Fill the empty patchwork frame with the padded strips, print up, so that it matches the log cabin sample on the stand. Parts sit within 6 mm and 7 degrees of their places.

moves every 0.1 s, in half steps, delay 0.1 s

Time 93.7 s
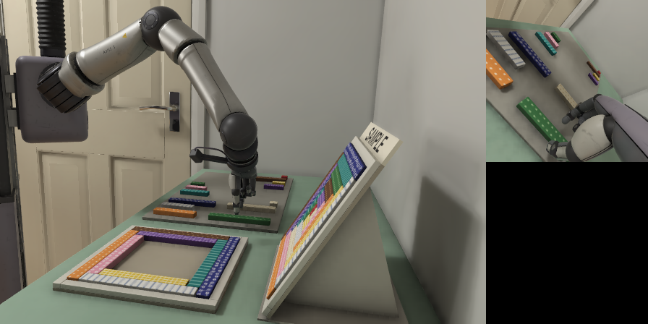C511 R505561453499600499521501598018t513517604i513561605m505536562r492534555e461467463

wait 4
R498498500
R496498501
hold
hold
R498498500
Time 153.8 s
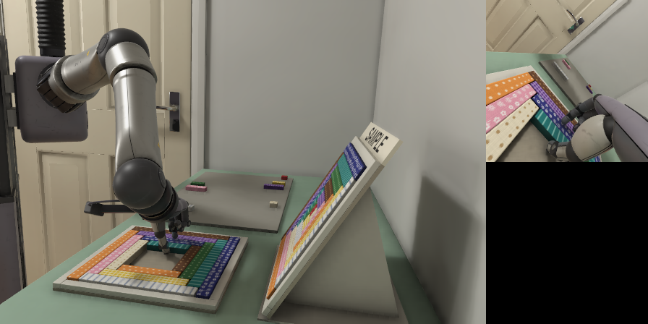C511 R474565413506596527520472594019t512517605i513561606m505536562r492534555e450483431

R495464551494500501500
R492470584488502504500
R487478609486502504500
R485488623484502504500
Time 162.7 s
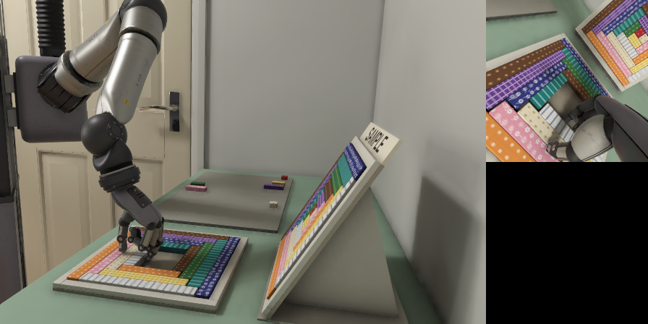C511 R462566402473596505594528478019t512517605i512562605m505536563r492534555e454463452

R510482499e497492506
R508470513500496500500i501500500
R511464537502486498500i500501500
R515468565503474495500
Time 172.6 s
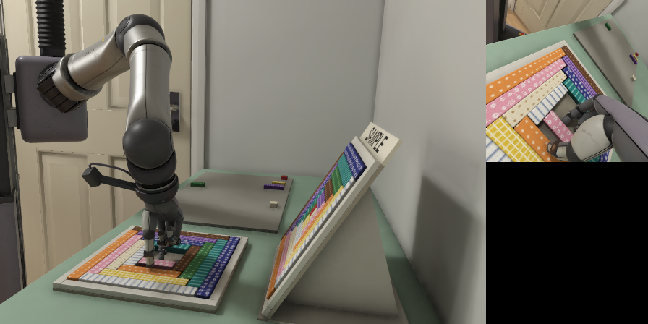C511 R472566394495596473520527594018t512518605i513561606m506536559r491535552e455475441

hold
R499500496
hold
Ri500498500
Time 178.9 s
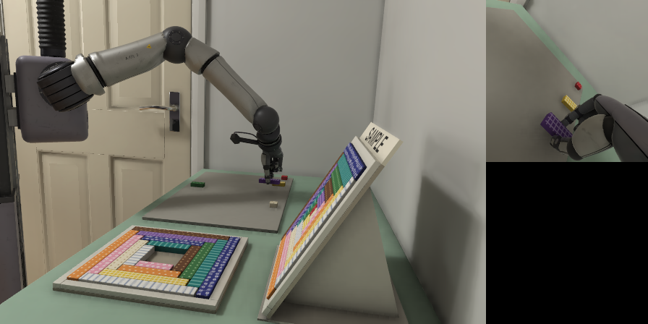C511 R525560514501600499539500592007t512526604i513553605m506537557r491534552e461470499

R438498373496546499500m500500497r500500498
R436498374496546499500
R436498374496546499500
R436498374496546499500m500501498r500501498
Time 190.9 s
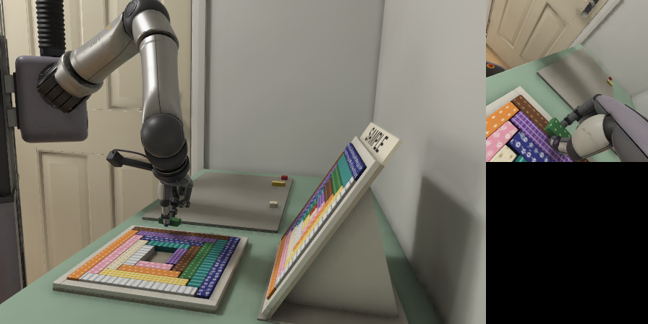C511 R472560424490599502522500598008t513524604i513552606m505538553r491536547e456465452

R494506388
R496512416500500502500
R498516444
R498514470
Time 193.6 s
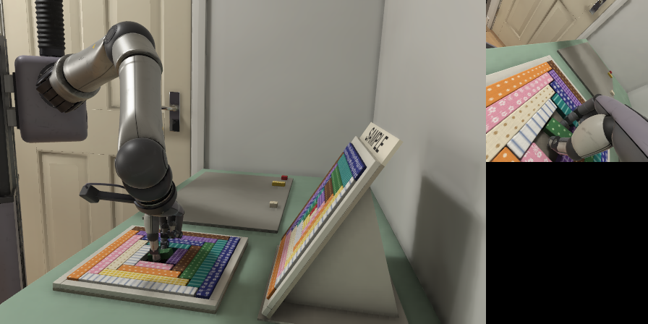C511 R472567404500600502520498598010t514522605i513552606m505538553r491536547e452480435

R498492498539500492500t499496500i499505500
R499490504537500493500t499494500i499509500m500498503r500499504
R501492518525500494500t499497500i500507500m500498504r500498505
R504494530i500504499m500499506r500498506e493500491
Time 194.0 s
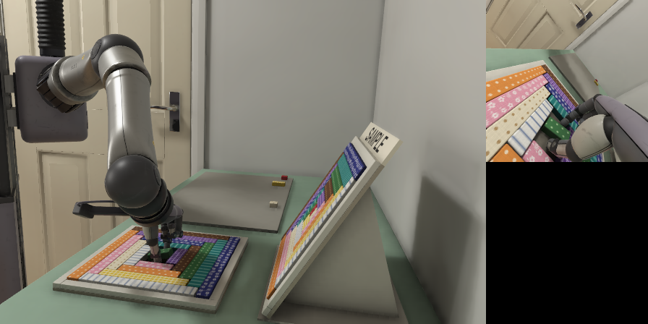C511 R473566404504598521519479596017t514518605i512558606m505537554r491536548e447487428

R505496536506500499500m500500505r500499504
R504496532m500501505r500500503
R503500522
R502502512i500499500
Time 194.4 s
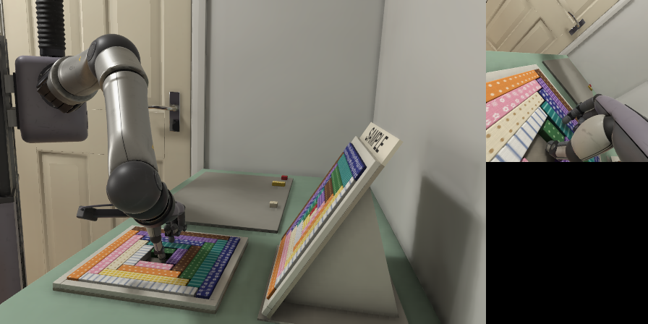C511 R474566409505596527519472594020t513517605i512562605m505536560r491534554e446486428

Rr500500501
R499500504t499501499
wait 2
Rt500502500
hold
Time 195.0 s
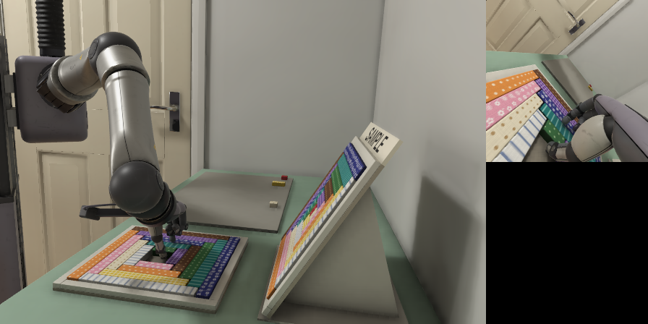C511 R474566410505596527519472594020t512516604i512561605m506537562r491534555e447485428

R500498498t500503500
R497498492
R496486488
R497462490t500501500
R499454496t500499500
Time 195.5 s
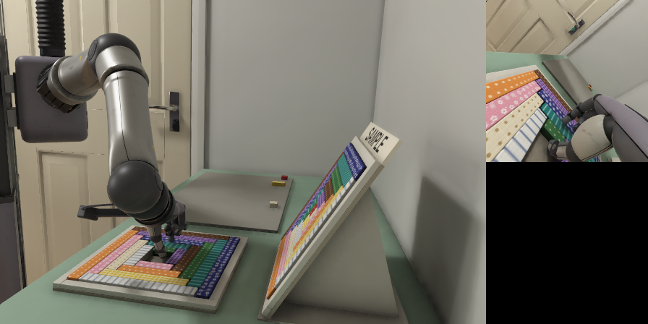C511 R473565408505596527519472594018t513519604i512561605m506537562r491534555e446486428

R500464500
R498482502
hold
hold
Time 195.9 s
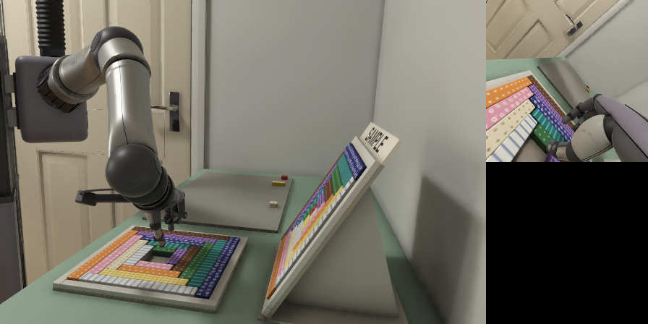C511 R473560408505596527519473594019t512518604i512561605m506537562r491534555e447483429

hold
Rt500499500i500502500
Rt500493501i500508501
Rt500484501i500518501
Rt500478500i500521500
Rt500479498i500519498
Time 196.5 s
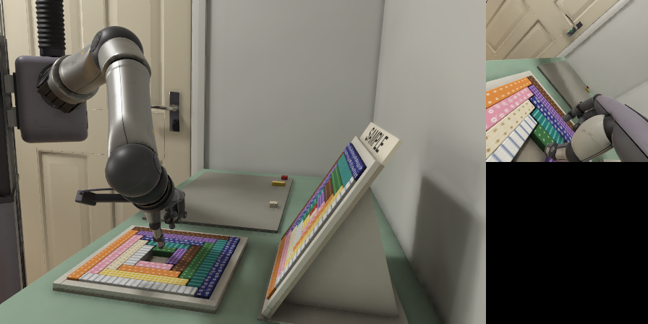C511 R473560408505596527519472594030t512511605i512570606m505537562r491534555e447482429

hold
hold
hold
hold
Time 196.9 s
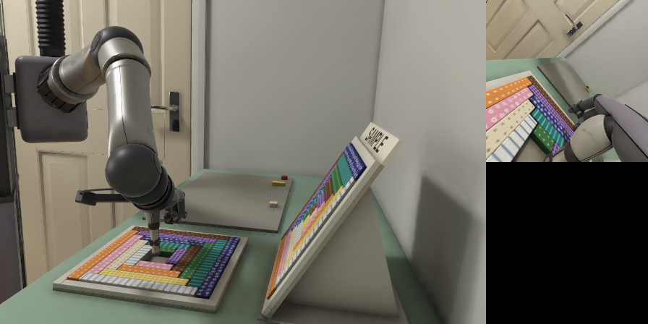C511 R473560408505596527519472594059t512491604i512588604m505537562r491534555e447482429

R506498517
R515498534498500498500t500507501i500496501
R529498561495500497500t500511498i500490497
R540498585494500497500t500513492i500488492
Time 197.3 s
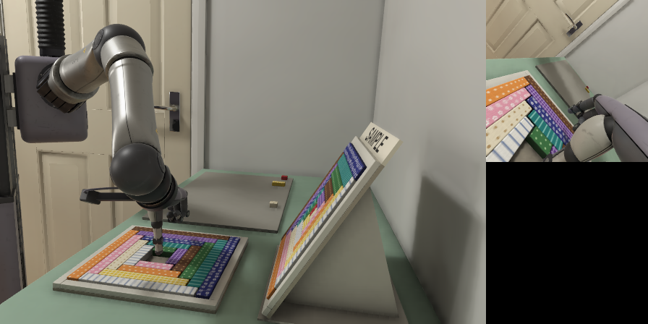C511 R475560411506596527519473594054t512494604i512584605m505537562r491534555e448481431

R549496606492502497500t500512488i500490489e526446557
R557496619492502497500t501510489i501491489e523444563
R561496629492502497500t501511493i501490493e524448569
R561498631492500497500t501510497i501490497e522454570
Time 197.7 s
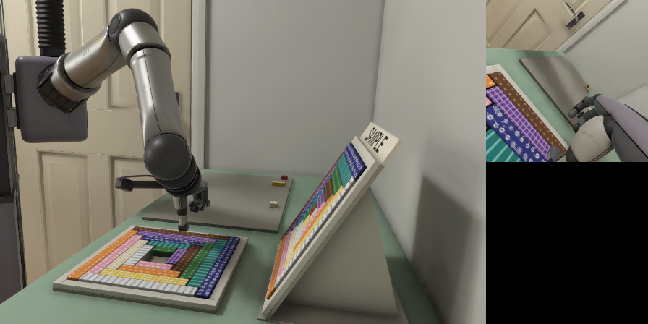C511 R484560427508597522519476595030t513510593i513569594m505537562r491534555e452473439

R561498633492500497500t500503499i500499499e520460570
R561498631492502497500t500504499i501496499m500500498r500500498e518466568
R561498631492502497500t500501500i500497500m500500501r501500500e516472570
R561498631492502497500m500500501e514478571
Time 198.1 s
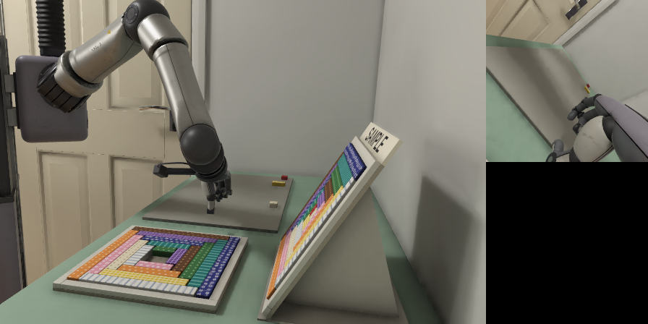C511 R494560448509598517520481596020t514517591i514562591m505537561r491534554e456466451

R561498633491500495500i500500501r500500501e514482571
R561498633491500495500t500501499i500497499m500500499
R561496633491502495500t500501500i500500499m499500500
R561498631492502497500t500501500
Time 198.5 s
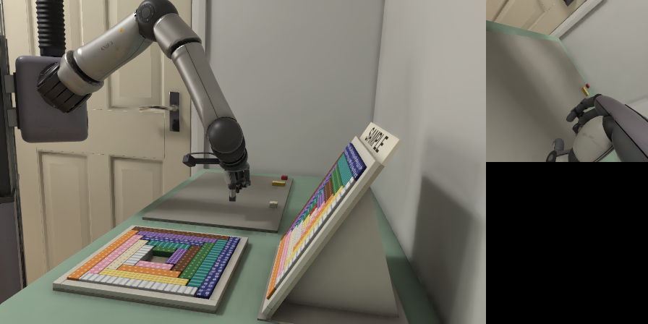C511 R505560470511599512520486597017t514518590i514559591m505537562r492534555e458462463

R561498631492502497500i500501500m500500501
R561498631491502495500
R561498631491502495500e511516577
R561496633491502495500e509522578
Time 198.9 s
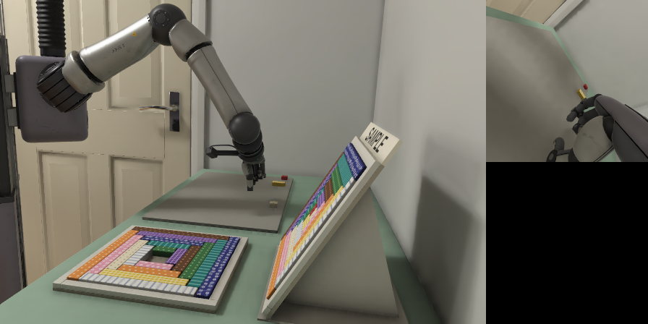C511 R515560491513599507521491597017t514519591i514560591m505537563r491534555e461463477

R561498633491500495500
R563498631491500495500
R563498631491502495500
R561498629493502495500
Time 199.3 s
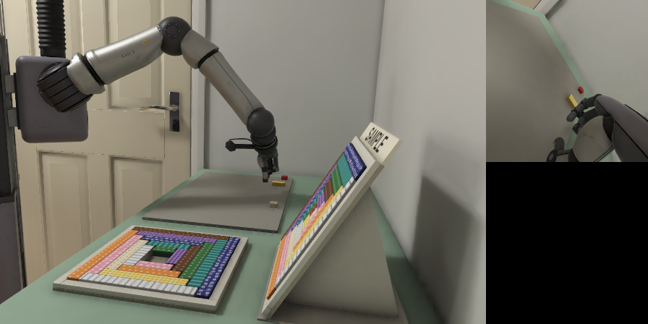C511 R526560512514599502521496598017t514519591i514560591m505537563r491534555e462467490

R555500621493502495500
R548502608494502497500
R536506584495500497500
R524508559
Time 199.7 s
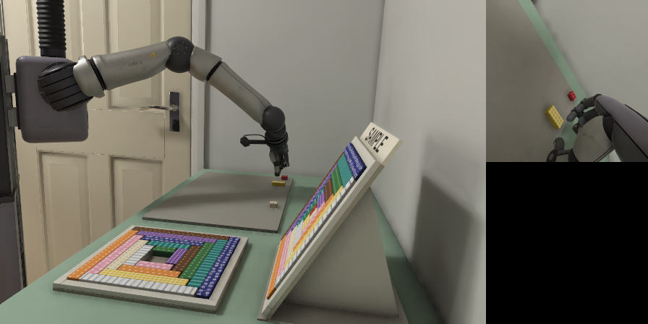C511 R534560529516599498522499598017t514519591i514560591m505537563r491534555e463477503

R513506535
R506502515500500498500
R501498506
hold
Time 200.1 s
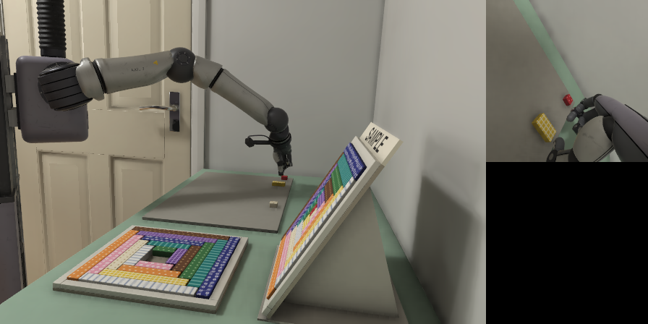C511 R538561536517599497521500598017t514519591i514560591m505537563r491534555e464483506

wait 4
R496496499
hold
hold
hold
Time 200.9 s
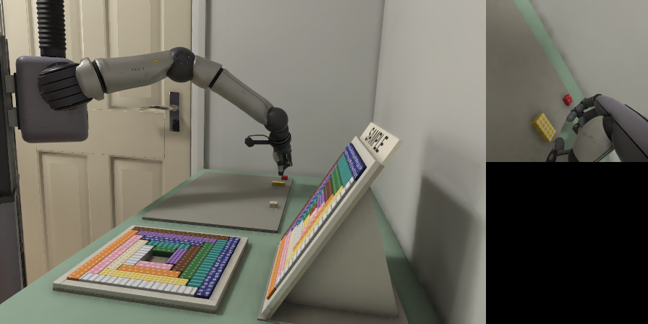C511 R538561536517599497522500598017t514519591i514560591m505537563r491534555e464483506

R490526503500502500500
R483548506
R483552506
R488538504
hold
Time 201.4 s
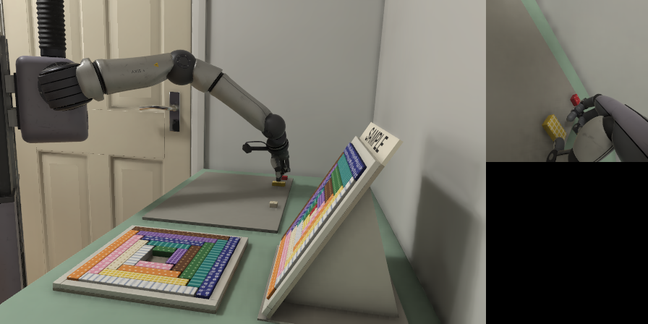C511 R536567537517599496522500597017t514519591i514560591m505537563r491534555e464485507

R496508501
hold
Rt501504500i500496501
Rt501505500
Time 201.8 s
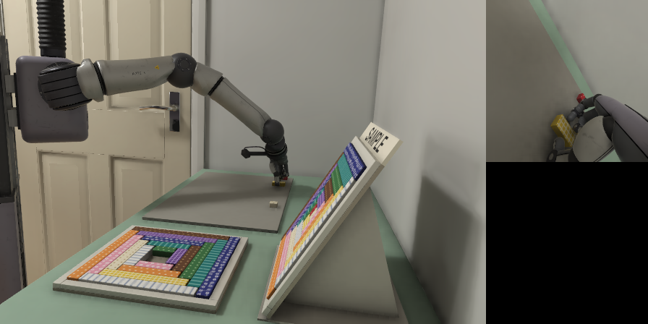C511 R536570537517599496522500597017t514519591i514560591m505537563r491534555e464487507

Ri501495500
Ri501495500
Rt500502500i501495500
Ri500495500
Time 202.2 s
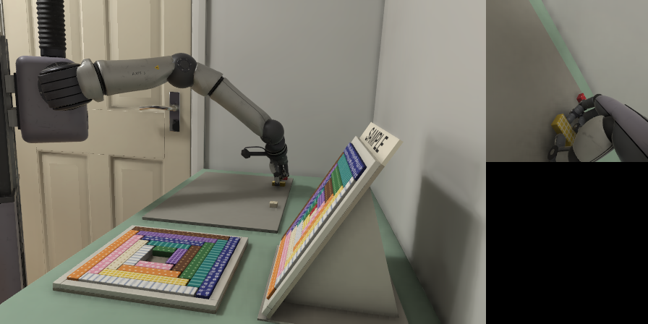C511 R536570537517599496522500597010t514523591i515555592m505537563r491534555e464487507

Rt500499499i500499499m500500499
Rt500501498i500498498m500500497r500500498
R498494500
R498482500t500504499i500497499m500500497r500500497
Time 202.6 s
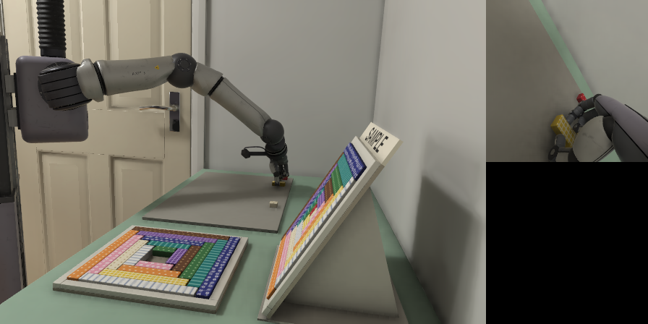C511 R536570537517599496522500597009t514523590i515553591m505537562r491534555e464487507

R495466495500502498500m500500497
R482458470500512500500r500500498e488438490
R467458438500522500500m500500497r500500498e483414476
R451468408500530500500i501496499e480402458
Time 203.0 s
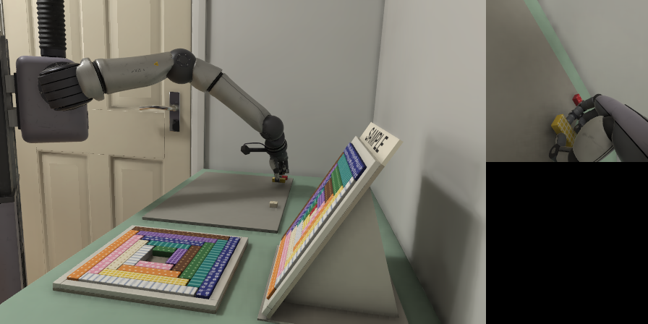C511 R535566536517598496524500597008t514524590i515553592m505537558r491534552e463482507

R440482387498536500500
R434492378498540500500r500501499
R432496374498542502500
R432498372500542502500
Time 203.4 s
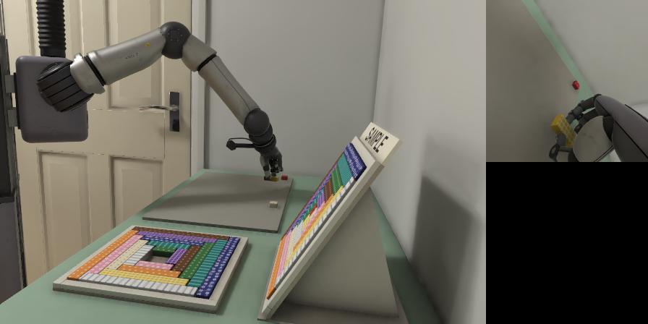C511 R527562519517598493542499591008t514524590i515553592m505537556r491534550e460467499

R430500373500542502500
R432500372498542502500
R432500372498544502500
R434500372498544500500
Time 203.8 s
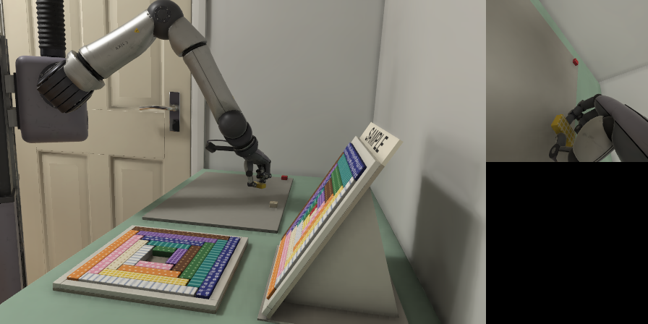C511 R517562497514599490563499578008t514524590i515553592m505537556r491535550e457457487

R434500372498544500500
R434498372500542500500
R435498370500542500500
R435498370500542500500
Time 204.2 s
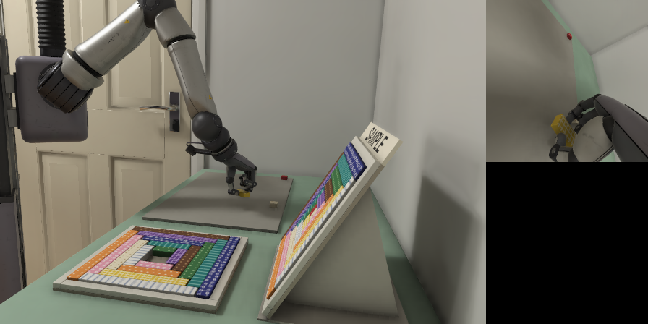C511 R506562476511598486580500560008t514524590i515553592m505537556r491535550e454453481

R435498372498544500500
R435500372498544500500
R435500372498544500500
R435500372498544502500
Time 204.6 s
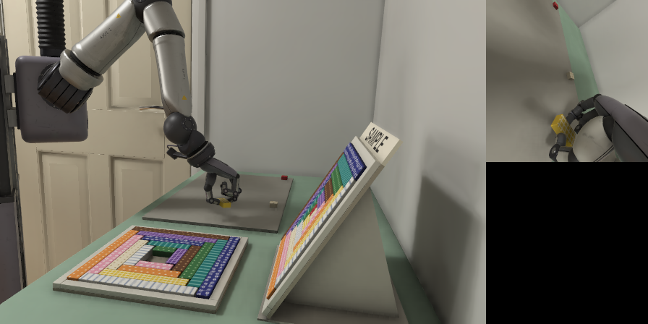C511 R495562454507599484592500539008t514524590i515553592m505537556r491535550e452452474

R435498370500542502500
R435498372500542500500
R435498372500542500500
R435500372498544500500
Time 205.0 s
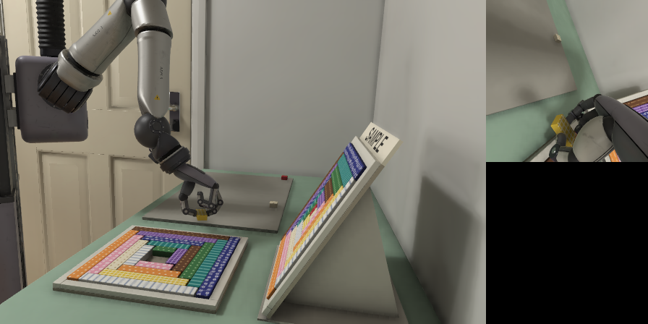C511 R485562433503599483599500516008t514524590i515553592m505537556r491535550e451452464

R435500372498544500500
R439502381498540500500t501501500i500496498
R447506394498534500500
R461512421498526500500
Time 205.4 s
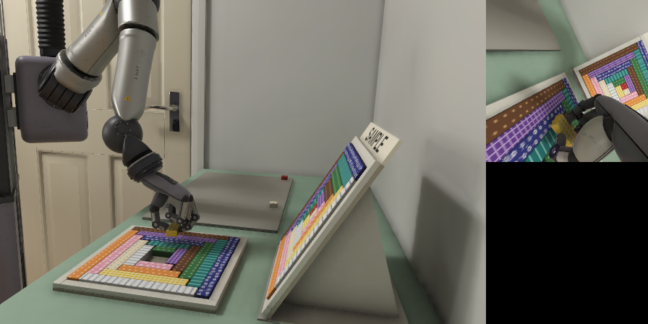C511 R476562414499599483600500494008t514524590i515553592m505537556r491535550e449455455

R472516447498518500500
R484514472
hold
R498502498500502500500
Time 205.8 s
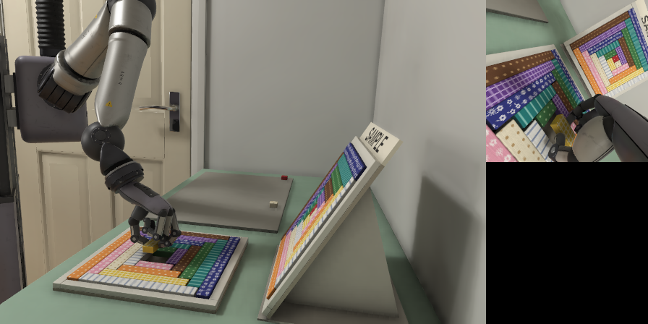C511 R469565401497598483598500479008t515524591i515552592m505537556r491535550e449458449

hold
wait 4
R501500504
hold
hold
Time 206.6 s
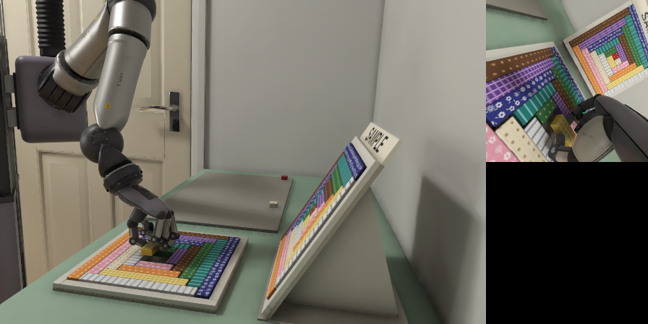C511 R469565401496599483598500479008t515524591i515552592m505537556r491535550e449459449

Rt499502499
hold
hold
R498504500
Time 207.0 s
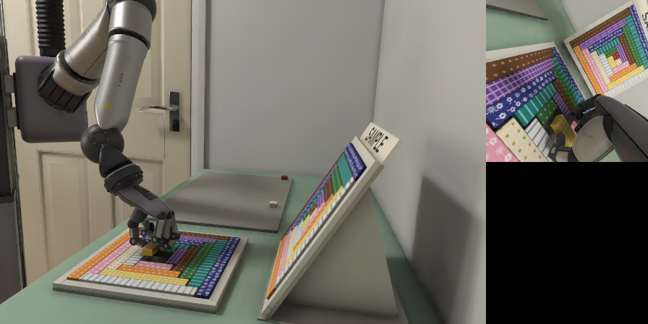C511 R469565401496599483598500479008t515524591i515552592m505537556r491535550e449459449

R498508500498498500500
R500512500
R500512500
R496510503500500500500
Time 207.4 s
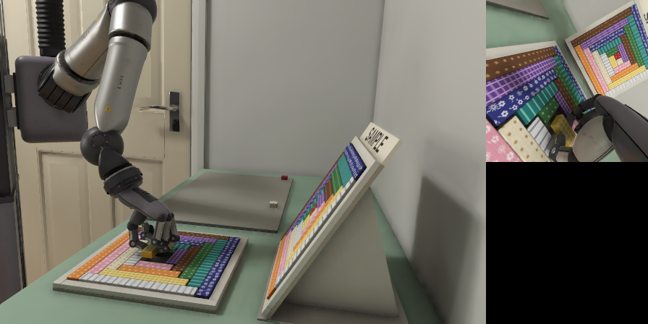C511 R469567401496598483598500479008t515524591i515552592m505537556r491535550e450460448

R494506503i501497499
Rt500501500i500499500
Rt500499500i500501500
Rt500497501i500502500
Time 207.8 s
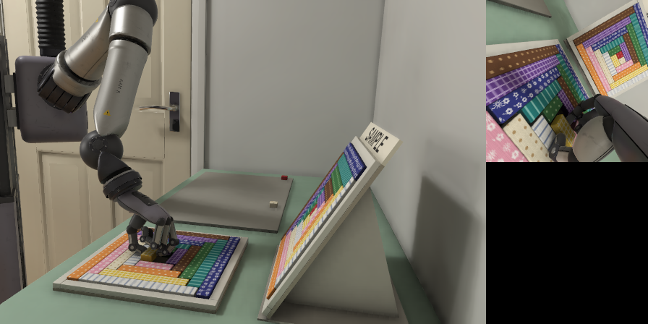C511 R468568401496598483598500479008t514524591i515553592m505537556r491535550e450461447

Rt500495501i500503499
Rt499495501i499504499
Rt499495501i499503500
Rt500496500
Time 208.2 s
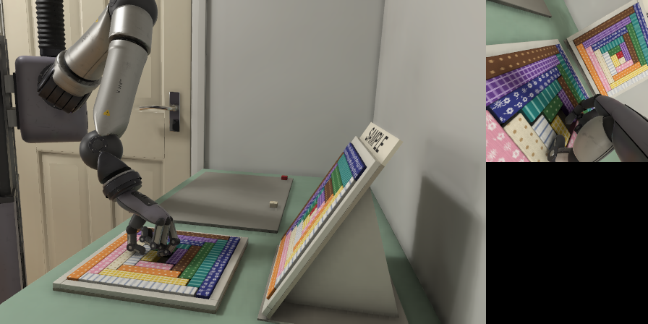C511 R468568401496598483598500479013t514521591i515556591m505537556r491535550e450461447

hold
Rt500497500
hold
hold
R498484502
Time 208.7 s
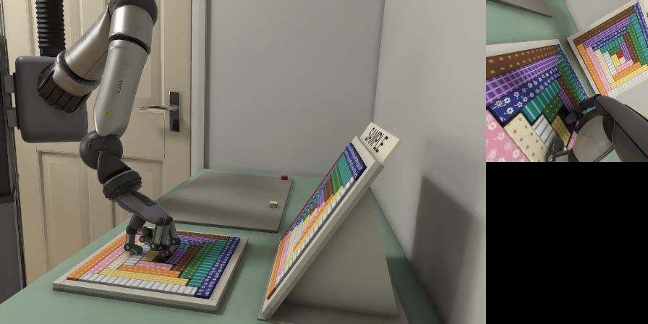C511 R468568401496598483598500479018t514517590i514558592m505537556r491535550e450461447

R503470508500496500500i500503500m500500502r500500501
R518462526502486502500t500501500m500500504r500499503
R533466550502476502500t500502500i500502500m500500505r500499504
R550476570505464503500t500502500m500500504r500499504
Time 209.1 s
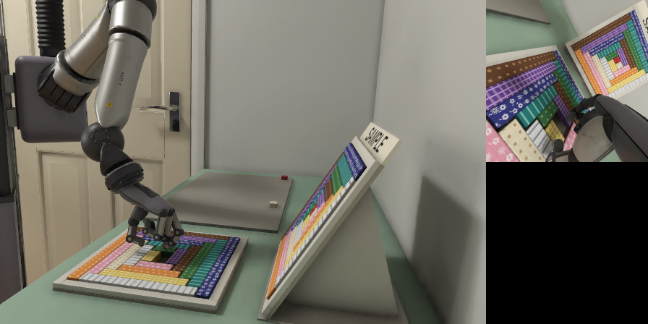C511 R470564403497599483599500483019t514517591i514560592m505537559r491534552e449458449

R560486582505458503500
R565492590505454503500t500501500
R565496592504452501500m500500501r500500501
R565496592506452501500
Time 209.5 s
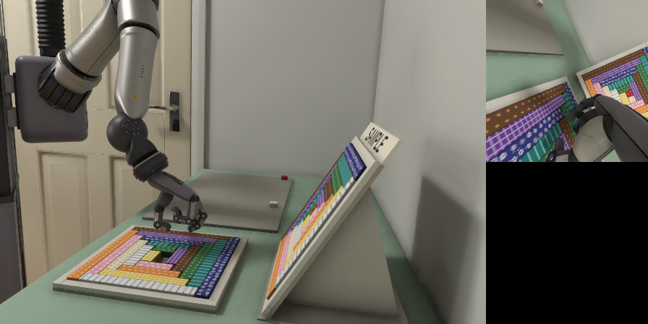C511 R479562416498599485600503507017t514518591i514560592m505537562r492534555e449455455

R565498592506452503500
R565498592506452503500
R567498591506452503500
R568498593506452503500
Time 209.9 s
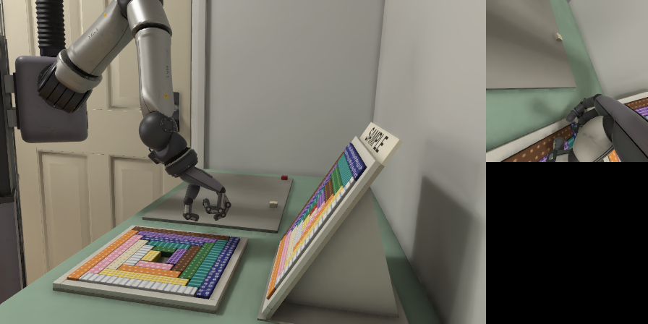C511 R490562431500599488594504533017t514519591i514560592m505537562r491534555e451454459

R566498594506452503500
R565498592506452503500
R565498592506452503500
R565498592505452503500
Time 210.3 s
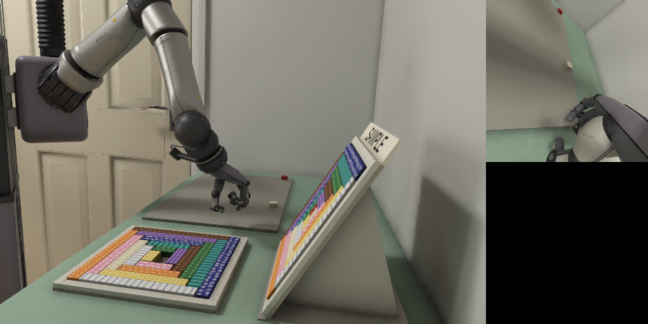C511 R502562446501600492581504558017t514519591i514560592m505537562r491534555e454456464

R567498591504452501500
R567498591506452501500e531538532
R567498591506454503500e530542530
R565498592506454503500
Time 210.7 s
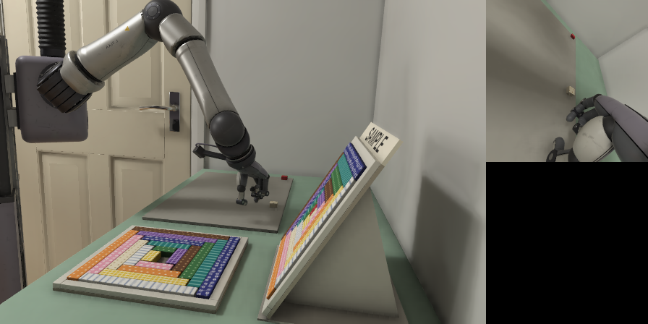C511 R513562461502600495563503578017t514519591i514560592m505537562r491534555e459461471

R565498590505454503500
R558500585504456501500
R553500575504460501500
R541498559504470501500
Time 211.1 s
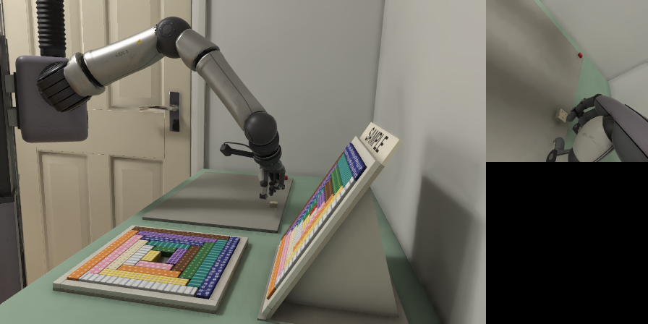C511 R524562475501600498541502591017t514519591i514560592m505537562r491534555e465470476

R528498542504478501500
R516498526
hold
hold
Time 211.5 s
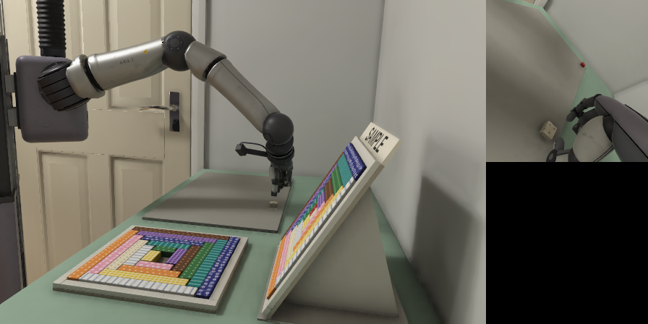C511 R529562482500600500529501596017t514519591i514560592m505537562r491534555e467477479

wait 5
R496498499
hold
hold
hold
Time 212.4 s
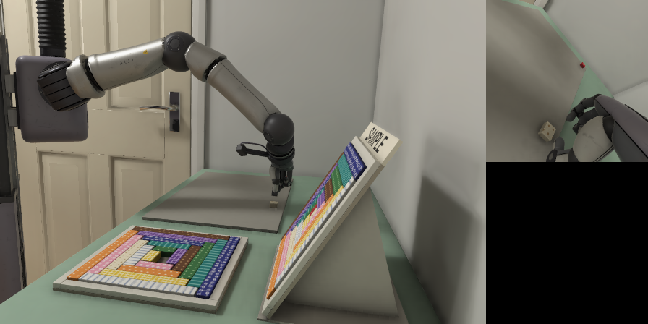C511 R529562482500600500529500596017t514519591i514560592m505537562r491534555e467477479

hold
R490522503500490498500
R485544506500482498500
R484548504500484500500
R492534503500490500500
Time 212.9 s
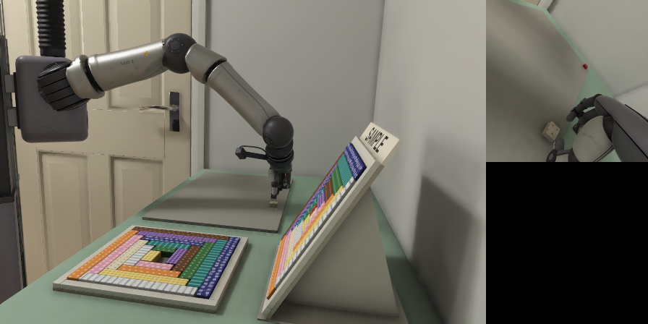C511 R528565482500600500525500597017t514519591i514560592m505537562r491534555e468479479

R496518503
hold
hold
R498498500t500504500i500495500
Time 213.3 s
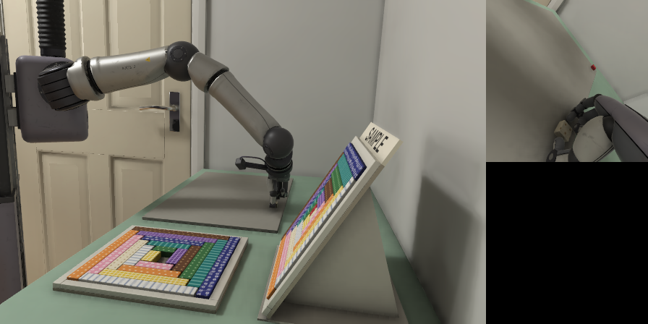C511 R527570483500600500521500598017t514519591i514560592m505537562r491534555e469483479

Rt501505500
Ri501495500
Ri501494500
Ri501495500
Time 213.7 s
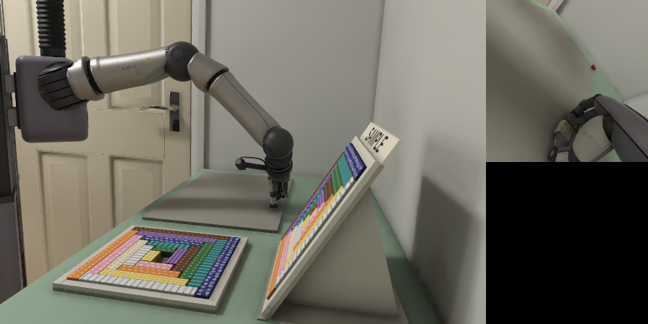C511 R527570483500600500521500598011t514523591i514556592m505537562r491534555e469483479

hold
Rt500500499i500498498m500500499r500500499
Rt500502498i500498498m500500497r500500498
R498496500t500503498i500496498r500500497
